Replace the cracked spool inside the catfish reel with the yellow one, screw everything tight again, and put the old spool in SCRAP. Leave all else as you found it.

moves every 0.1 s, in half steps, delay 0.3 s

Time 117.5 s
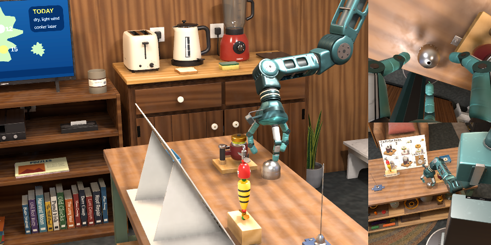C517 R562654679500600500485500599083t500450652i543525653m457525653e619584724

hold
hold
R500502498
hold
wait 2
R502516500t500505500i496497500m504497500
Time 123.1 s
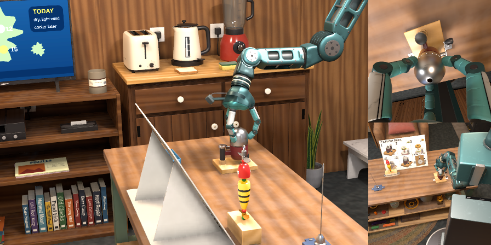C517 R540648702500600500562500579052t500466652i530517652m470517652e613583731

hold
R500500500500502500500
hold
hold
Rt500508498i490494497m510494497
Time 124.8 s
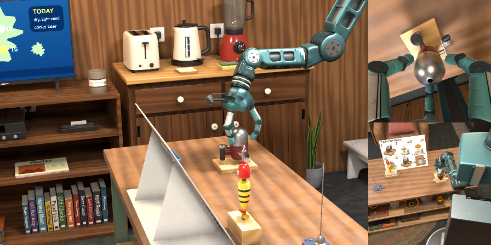C517 R540648702503600505555495583068t500457653i537521652m463521652e613583730

R502498498510382503500
R502500498508382504500
R502500500506384502500
R502498502504384500500
R502498502502384500500
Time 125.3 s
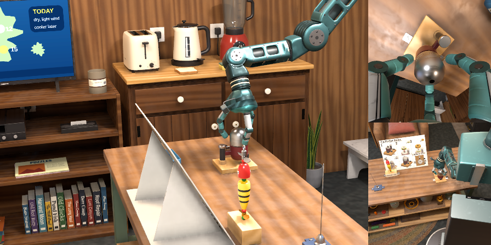C517 R540648702492599513455485588069t500457652i537521652m463521652e599574726

R500500502500384500500
R500500502500384500500
R500498502500384500500
R500498502500384500500
R500498500502384500500
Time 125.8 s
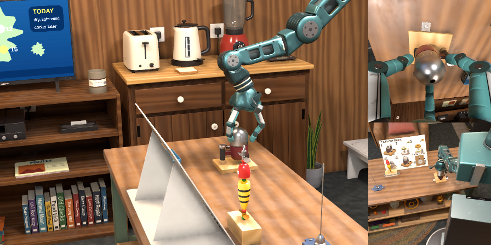C517 R540648703482598501402482506069t500457652i537521652m463521652e593566722

R500500500502382500500
R500500500502382500500
R498500500500384500500
R498500500500384500500
R498500500500384500500
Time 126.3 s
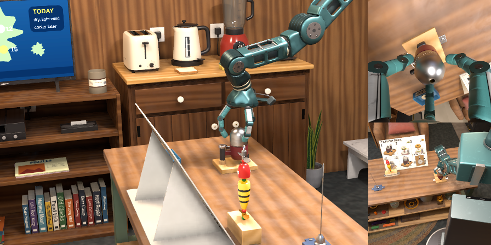C517 R540648703490598485446482418069t500457652i537521652m463521652e594567718

R500500500502384500500
R500500500502384502500
R500500500500382502500
R498500498500382500500
R498500498500384500500
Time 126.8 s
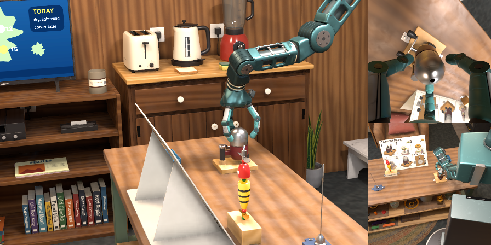C517 R540648703508598484543482411069t500457652i537521652m463521652e602574719

R498500500500388500500
R500502500500408502500
R500500500498434502500
R502500500498464500500
hold
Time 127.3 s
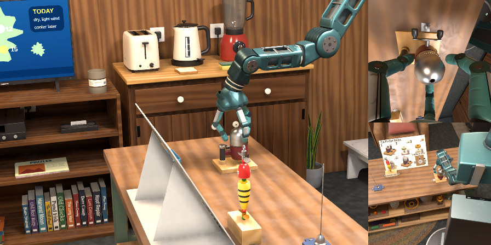C517 R539647702518598499598482490069t500457652i537521652m463521652e608579723

R500500500500498500500
hold
Rt500503500i498499500m502499500
R500500502t500505500i496498500m504498500
R500500502500502500500t500505500
Rt500505500i496498500m504498500
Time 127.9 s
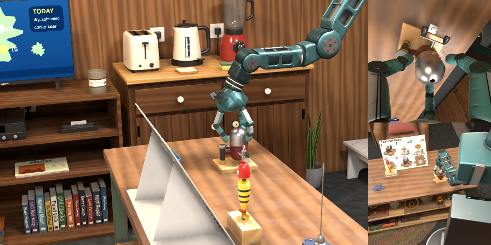C517 R539647702517599502598483513069t500457652i537521652m463521652e609580725

Rt500505500i496498500m504498500
Rt500505500i496498500m504498500
Rt500500499i496498500m501499500
Rt500499500i496498500m499500500
Rt500505499i496497499m505497499
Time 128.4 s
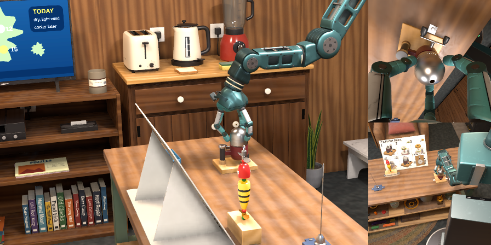C517 R539648703517599502598483512056t500464653i532518652m468519653e609580725

Rt500511498i491495497m511494497
R500500500500504500500t500514496i487492495m516491495
R500500500500526500500
R502500502500556500500
R502500502500586500500
R502500502500606498500
R502500502500616498500
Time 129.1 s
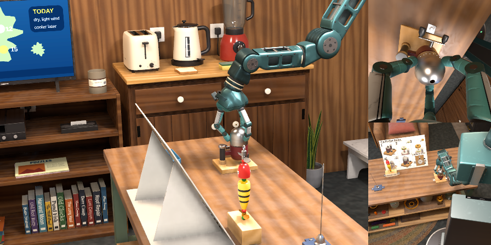C517 R539648703517599500599483500053t500466652i529517652m469518652e609580724

R502500502500618500500
R502500500502618500500
R502500500502618500500
R502500500500618500500
R502500500500618500500
